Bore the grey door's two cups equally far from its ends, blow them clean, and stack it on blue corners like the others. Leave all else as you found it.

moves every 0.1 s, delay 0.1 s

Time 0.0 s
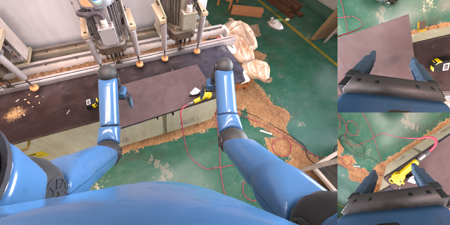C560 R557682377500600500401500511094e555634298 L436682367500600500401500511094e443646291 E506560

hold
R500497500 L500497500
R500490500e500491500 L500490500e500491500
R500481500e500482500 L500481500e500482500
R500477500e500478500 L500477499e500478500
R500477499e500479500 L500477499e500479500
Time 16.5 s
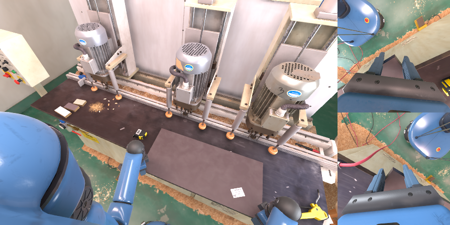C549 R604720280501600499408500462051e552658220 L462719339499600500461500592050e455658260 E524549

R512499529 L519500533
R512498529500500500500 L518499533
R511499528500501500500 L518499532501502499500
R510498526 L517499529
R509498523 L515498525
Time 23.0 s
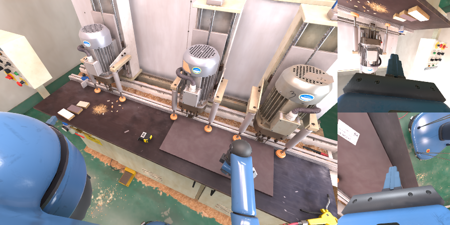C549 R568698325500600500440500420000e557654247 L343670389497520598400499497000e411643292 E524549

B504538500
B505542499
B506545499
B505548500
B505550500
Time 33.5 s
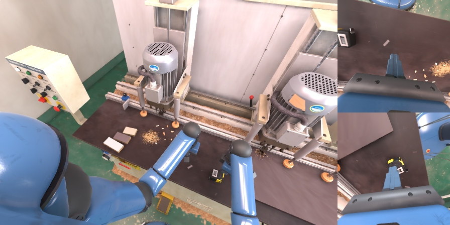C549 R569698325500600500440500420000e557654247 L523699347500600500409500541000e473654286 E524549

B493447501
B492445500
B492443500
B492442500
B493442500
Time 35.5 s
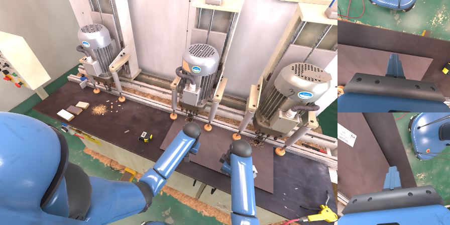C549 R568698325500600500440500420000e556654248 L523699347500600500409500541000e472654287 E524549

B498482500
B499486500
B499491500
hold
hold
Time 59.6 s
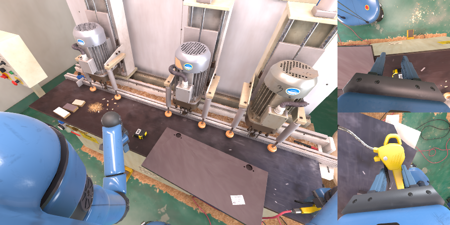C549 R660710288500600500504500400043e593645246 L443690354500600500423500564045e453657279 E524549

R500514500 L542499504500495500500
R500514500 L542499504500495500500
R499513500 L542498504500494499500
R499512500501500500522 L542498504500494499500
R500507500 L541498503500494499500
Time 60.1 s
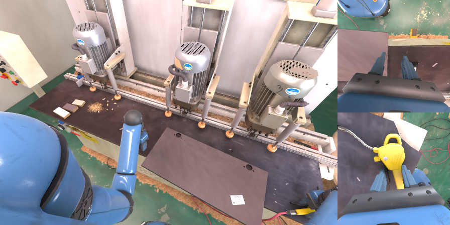C549 R660719288500600500504500400043e593644246 L466689357499600500417499555045e457656282 E524549

R501499500 L542498503500495499500
R500488500 L542498503500495500500
R499477500 L542498503500495500500
R496467501499502500500 L541497504500495499500
R491463503499507500497 L538498504500495499500
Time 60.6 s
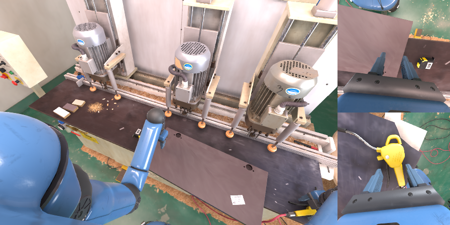C549 R660713288500600500503500400065e591646245 L490689358499600500411499546045e464655288 E524549

R481472508500517500500 L530499502500496499500
R470484513500526501500 L521499501500497499500
R464490516500530501500 L510499501
R462491517500532500495
R463491517500532500500 L499499500500500500500
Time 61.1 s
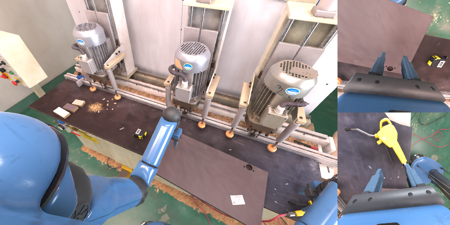C549 R648701293500600500468500405062e584649245 L502688359500600500409500541045e468653291 E524549

R463491516500532501500
R463491516500532501500
R464492516500532501495
R464492516500532501500
R464491516500532500500 L500500500
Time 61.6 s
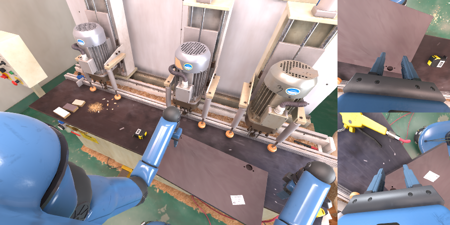C549 R625696304500600500415500447052e573653245 L502688359500600500409500541045e468653291 E524549

R464491517500532500500
R464491517500532501495
R464491516500532501500
R465491515501532500500
R468492514501528500500
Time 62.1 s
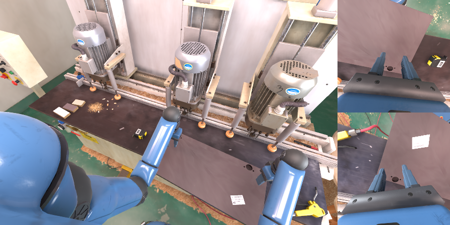C549 R607692312500600500400500500047e568653246 L502688359500600500409500541045e468653291 E524549

R473493512500524501500
R480495509500518501500
R486497507500513501497
R493498503
R499499501500502500500
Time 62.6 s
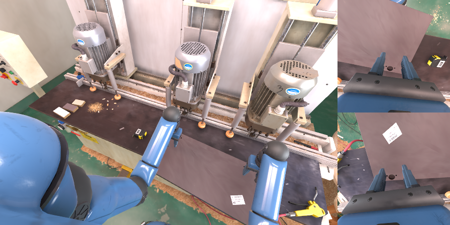C549 R593688318500600500408500540047e564653248 L502688359500600500409500541045e468653291 E524549

hold
hold
hold
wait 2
B500500501
B497500506
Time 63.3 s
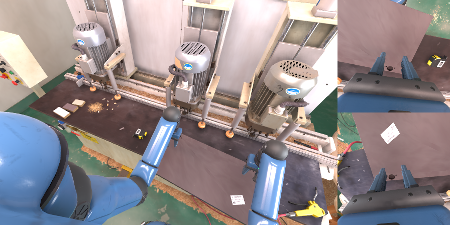C549 R593688318500600500409500542044e564653248 L502688359500600500409500541045e468653291 E524549

B493500517
B488500530
B483499542
R497498498 B478498551
B474497559
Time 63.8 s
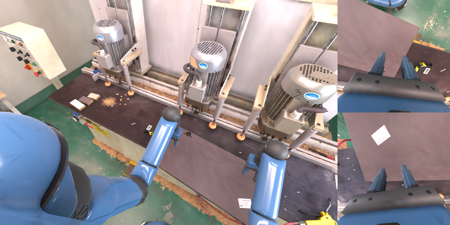C549 R593688318500600500409500542044e565653247 L502688359500600500409500541045e469653292 E524549

B472497566
B471497571
B470497574
B470496574
B470496573
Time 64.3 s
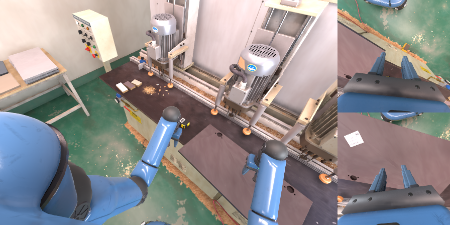C549 R593688318500600500409500542044e564653247 L502688359500600500409500541045e468653291 E524549

B471497570
B474498564
B477498557
B481498547
B485499537
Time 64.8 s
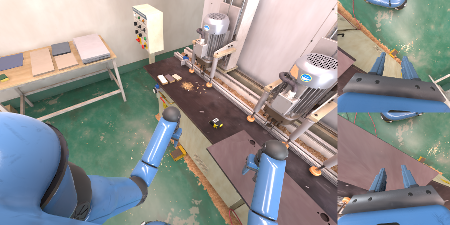C549 R593688319500600500409500542044e566653248 L502688360500600500409500541045e470653293 E524549

B490499526
B495500513
B498501506
B496503511
B492506523
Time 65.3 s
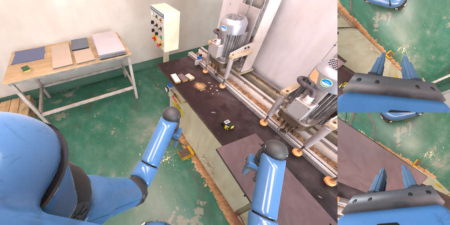C549 R593688318500600500409500542044e564653248 L502688360500600500409500541045e468653292 E524549

B488509535
B484511546
B480513555
B478515563
B476516568
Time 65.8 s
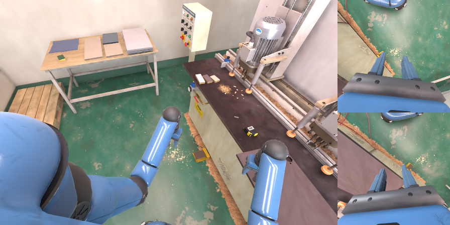C549 R593688318500600500409500542044e564653248 L502688359500600500409500541045e468653291 E524549

B475516572
B475516574
B475516574
B475516572
B477516567
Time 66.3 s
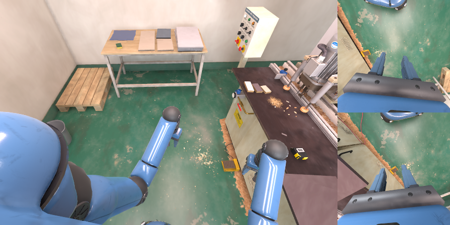C549 R593688318500600500409500542044e564653247 L502688359500600500409500541045e468653291 E524549

B480514561
B482512552
B485510543
B490508532
B494505521
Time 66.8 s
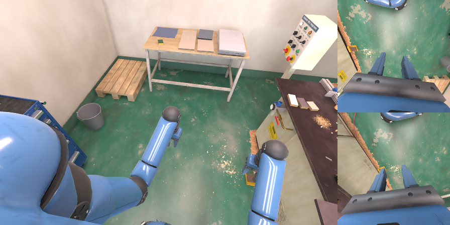C549 R593688318500600500409500542044e566653247 L502688359500600500409500541045e470653292 E524549

B497502509
B499502507
B499506515
B497512528
B495517540
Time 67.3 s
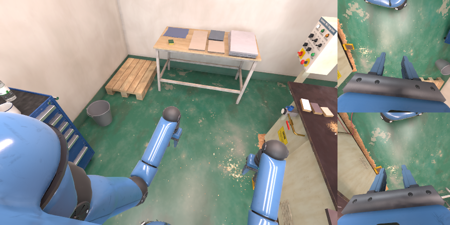C549 R592689319499600500409499542044e562653248 L501688360499600500409499541045e465653292 E524549

B494521551
B493525559
B492527566
B492528571
B491529573
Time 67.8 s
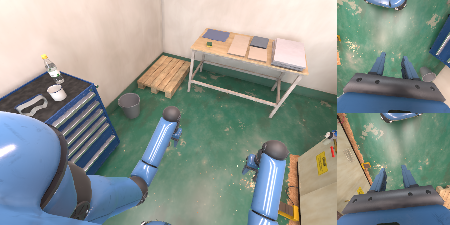C549 R593688318500600500409500542044e566653245 L502688359500600500409500541045e472653291 E524549

B491529574
B491529573
B491528570
B492526565
B493522557
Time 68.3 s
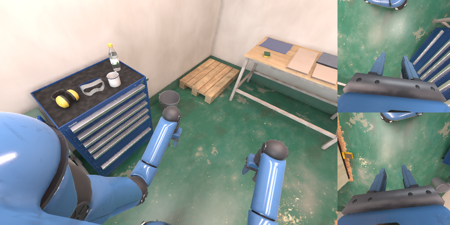C549 R593688318500600500409500542044e565653247 L502688359500600500409500541045e469653291 E524549

B495519548
B496515538
B498510527
B499505515
B500503507
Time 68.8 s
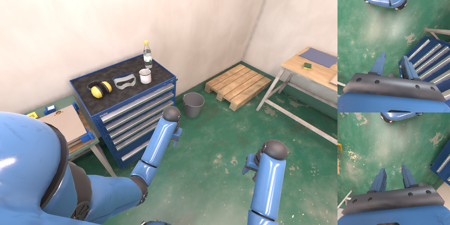C549 R593688318500600500409500542044e565653247 L502688359500600500409500541045e469653291 E524549

B502504510
B504508521
B506513534
B508518545
B510522555
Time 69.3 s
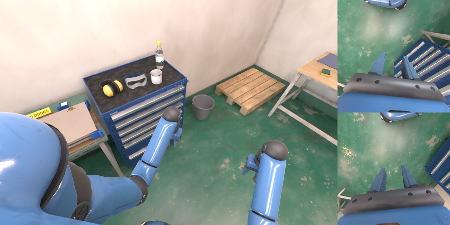C549 R592688319499600500409499542044e563653249 L501688360499600500409499541045e467653292 E524549

B511525563
B511526569
B511527572
B511528574
B512528574
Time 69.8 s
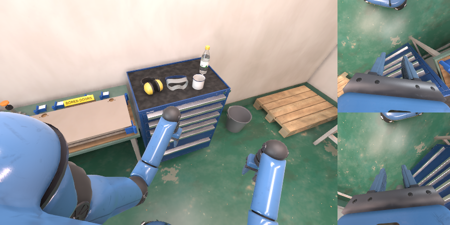C549 R593688318500600500409500542044e565653244 L502688359500600500409500541045e470653290 E524549

B512527572
B511525567
B510523561
B509520553
B507516543
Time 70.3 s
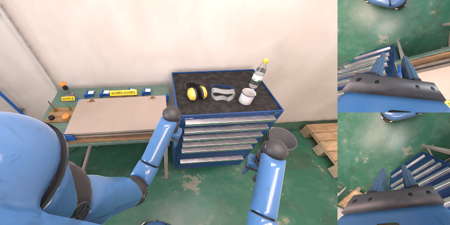C549 R593688318500600500409500542044e566653244 L502688359500600500409500541045e470653290 E524549

B505512532
B503507521
B502503509
hold
hold
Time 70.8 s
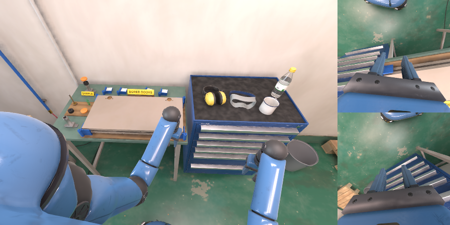C549 R593688318500600500409500542044e564653248 L502688359500600500409500541045e468653291 E524549

hold
hold
hold
hold
B501504502
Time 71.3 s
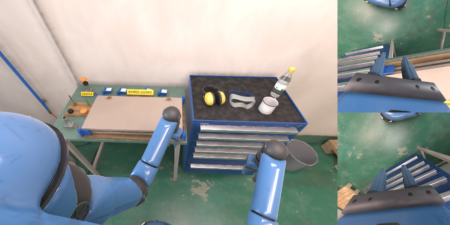C549 R593688318500600500409500542044e564653248 L502688359500600500409500541045e468653291 E524549

B503512507
B506521513
B508530519
B510539524
B511547529
